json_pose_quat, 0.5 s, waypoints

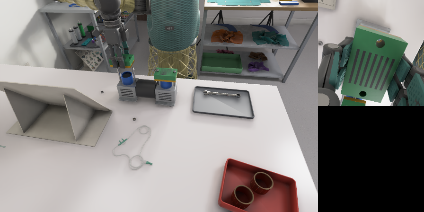R 744 -160 201, 0 1 -100, -100 8 0, 58. Base. Camera 1403 111 603, -69 -13 -71, -13 99 -5
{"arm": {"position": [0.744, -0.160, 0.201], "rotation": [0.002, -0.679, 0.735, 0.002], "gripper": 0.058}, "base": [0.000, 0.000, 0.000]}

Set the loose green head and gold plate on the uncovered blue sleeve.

{"arm": {"position": [0.745, -0.154, 0.186], "rotation": [0.001, -0.682, 0.732, -0.001], "gripper": 0.048}}
